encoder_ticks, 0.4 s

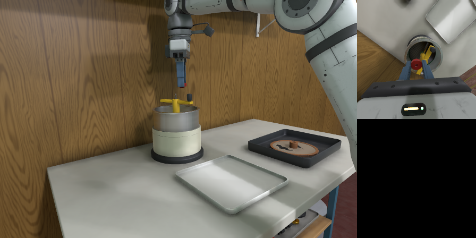R joints 9 23 61 0 97 -44, 602 -83 224, -1 -1 -100, -58 82 0, 29. Torso joints 240. Camera 136 413 262, 68 -70 -22, -72 -69 -3
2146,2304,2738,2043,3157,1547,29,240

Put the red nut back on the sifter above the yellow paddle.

2113,2294,2758,2049,3148,1456,19,240
